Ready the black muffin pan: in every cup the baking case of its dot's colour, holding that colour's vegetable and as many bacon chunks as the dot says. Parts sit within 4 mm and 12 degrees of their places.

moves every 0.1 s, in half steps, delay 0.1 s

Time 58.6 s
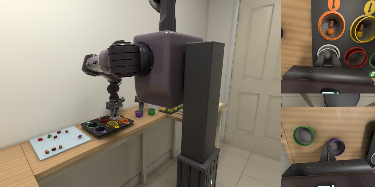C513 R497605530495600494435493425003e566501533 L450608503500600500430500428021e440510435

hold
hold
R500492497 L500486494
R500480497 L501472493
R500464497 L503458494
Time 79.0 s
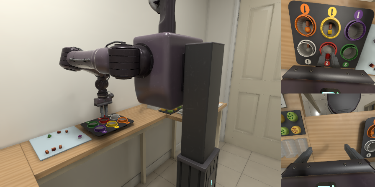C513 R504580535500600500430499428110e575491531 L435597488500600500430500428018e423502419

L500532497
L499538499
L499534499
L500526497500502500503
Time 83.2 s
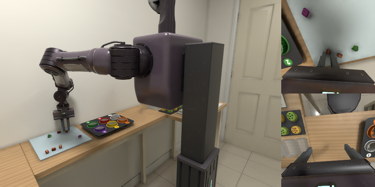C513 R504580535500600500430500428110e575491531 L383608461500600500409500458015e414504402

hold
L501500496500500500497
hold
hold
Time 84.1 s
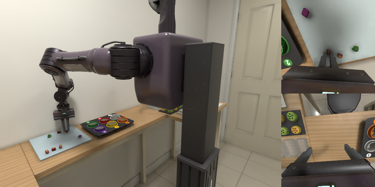C513 R504580535500600500430500428110e575491531 L383608461500600500409500458010e414504401

L517456505500498500500
L543452519500492500500
L571454532500484500500
L600464546500480500509e510482524
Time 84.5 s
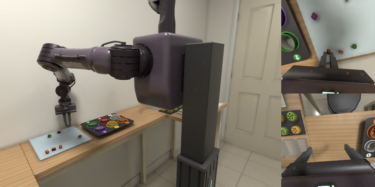C513 R503580535500600500430500428110e575491531 L387599463500600500411500455011e414499400

L614474554500478500500
L623486559500476500500
L623496557500476500497
L614504551501478499509e528514557
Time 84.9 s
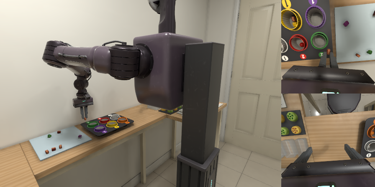C513 R504580535500600500430499428110e575491531 L414593477499600500421499439011e417498409

L600506546501480499500
L570508531501484499500
L541510517
L517510505500496500500
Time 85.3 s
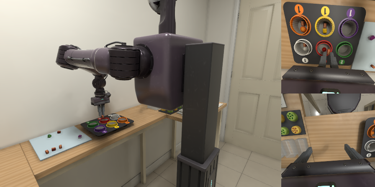C513 R504580536500600500430499428110e575492531 L432595486500600500429500430011e422500416

L504506498
hold
L500500497
hold
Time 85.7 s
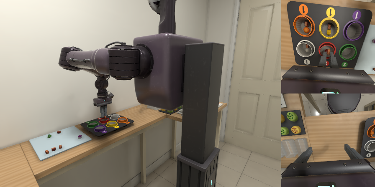C513 R504580535500600500430500428110e575492531 L434597487500600500430500428011e423502418

hold
L501508496
L501520496
L498528496
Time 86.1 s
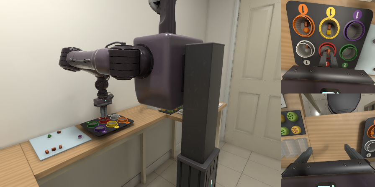C513 R504580535500600500430499428110e575492531 L435599486500600500430500428011e423503418

L496532496
L497532494
L497524494
L498514496
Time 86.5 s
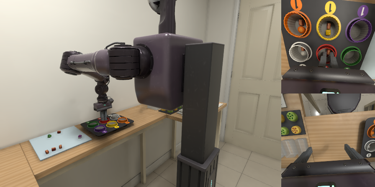C513 R504580535500600500430499428110e575492531 L434606486500600500430499428011e423507419

L501508496501500499510
L501502496501500499504
L500500497500500500500
hold
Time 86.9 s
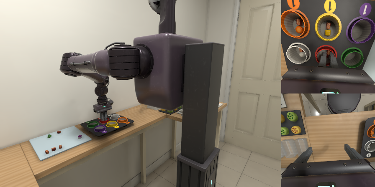C513 R504580535500600500430499428110e575492531 L434607486500600500430500428011e423508418

hold
hold
hold
hold
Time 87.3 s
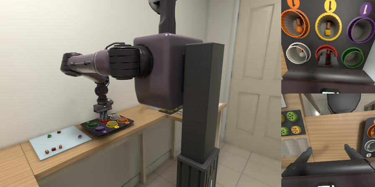C513 R504580535500600500430499428110e575492531 L434607486500600500430500428015e423508419

hold
L503486500
L504474501e504482507
L506462500
L503456497500500500506
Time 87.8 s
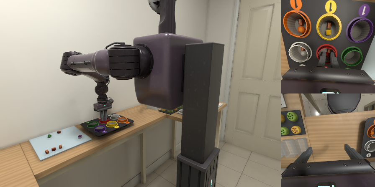C513 R504580535500600500430499428110e575491531 L434603487500600500430500428015e423504419

L496458490500504500500
L490470479500512500500
L473484455500528500500
L460494429500544500500
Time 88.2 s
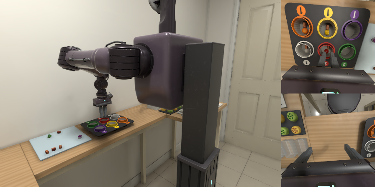C513 R504580535500600500430499428110e575491531 L434596485500600500427500431020e422501416

L447498405500562500500e463474420
L438500391500574500500e465472409
L435500386500580500500e471474400
L436498384500580500500e481474401
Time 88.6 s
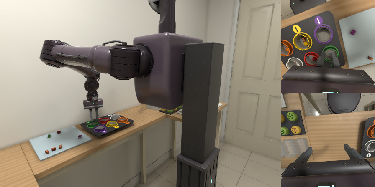C513 R504580535500600500430499428110e575491531 L422596466500600500405500469021e414496399

L435498386499580499500e488478400
L435498386499582499500e493496400
R500498497 L435500386500582500500e500504398
L438502385499580501500e506518398
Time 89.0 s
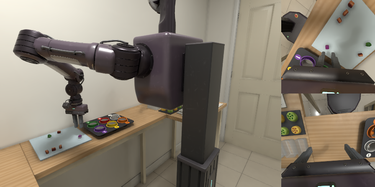C513 R504580535500600500430499428110e575491531 L408595442501600500404500529021e410492375

L441504394499576501500e511522413
L448510406500566500500e514524428
L463516434500548500500e510522454
L479518461499528501500
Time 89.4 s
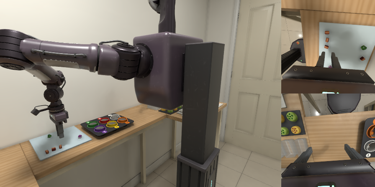C513 R503580535500600500430500428110e575491531 L395597419501600501434500575021e413496354

L493516485499514501500
L500512494
hold
L503500500
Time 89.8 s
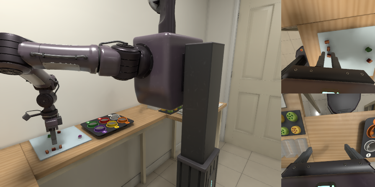C513 R503580535500600500430500428110e575491531 L392601414500600500445500584021e414498351

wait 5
L503498500
hold
hold
hold
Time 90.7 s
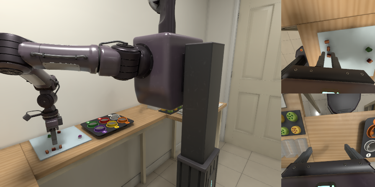C513 R503580535500600500430500428110e575491531 L392601414500600500445500584021e413498351

L501510499
L501520499500500500497
L501528499
L500528500
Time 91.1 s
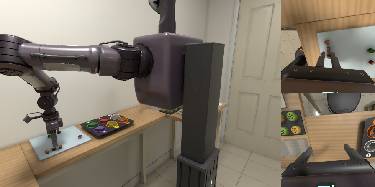C513 R503580535500600500430500428110e575491531 L392604414500600500445500584021e413499352

L501522499
L501512499501500501497
hold
L501500499500500500497
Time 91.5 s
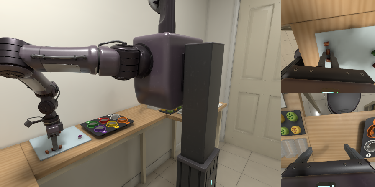C513 R503580535500600500430500428110e575491531 L392608414500600500445500584015e413501353

L501498499
L503498500500500500497
L503496500
L501490499
